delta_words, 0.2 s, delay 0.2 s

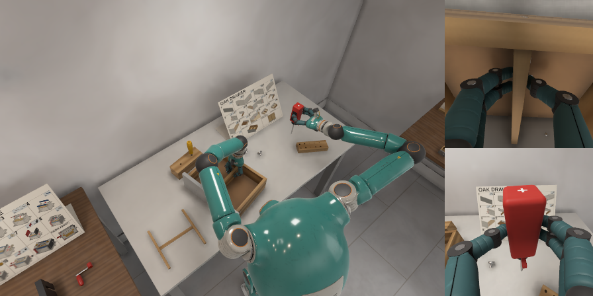R 365 1068 1010, -59 29 76, 79 -3 62, 34, tips 0 -21 142, 12 30 148, -12 30 148. L 38 1340 824, -14 97 -17, 78 0 -63, 9, tips 0 14 145, 12 -13 146, -12 -13 146. Base. Camera 1403, -1 80 60, 100 2 0

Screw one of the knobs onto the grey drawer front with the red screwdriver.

R right 0 close 15t500539474i500460484m500461485 L near 1 tipaway 0 open 13t500509500i500491500m500492500 B500500500
